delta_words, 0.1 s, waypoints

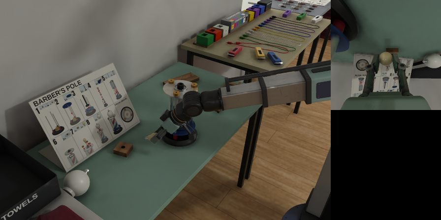R -33 798 990, -57 80 19, -31 0 -95, 34. Base. Camera 893, 0 56 83, 100 0 0

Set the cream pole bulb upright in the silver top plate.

R right 2 up 61 tipnear 5 cw 12 tipright 11 close 3 B501500500
